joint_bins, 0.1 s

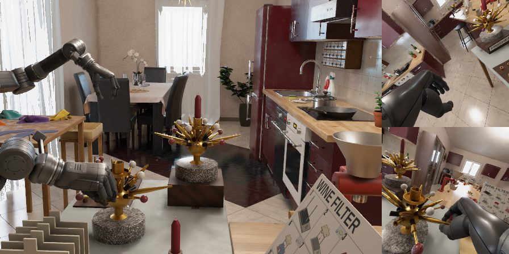R joints -2 36 28 120 52 -65 14, 445 -403 1043, 44 28 -86, 90 -21 39, 0, tips 15 38 124, 16 57 125, 7 44 64, -10 42 56, -22 41 52. L joints 76 68 -51 107 74 -79 25, 489 333 1184, 9 -2 -100, -98 18 -9, 26, tips 15 -26 125, 21 -67 125, 4 -67 125, -12 -67 122, -28 -70 109. Torso joints 371. Base. Camera 397 -1275 1391, 26 94 -20, 96 -26 2

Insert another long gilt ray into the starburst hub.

128 128 128 128 128 128 128 0 128 128 128 128 128 128 128 128 128 128 128 128 128 128 128 128 128 128 128 128 128 128 129 128 136 129 129 119 129 128 120 129 128 136 122 129 134 126 128 128 128 128
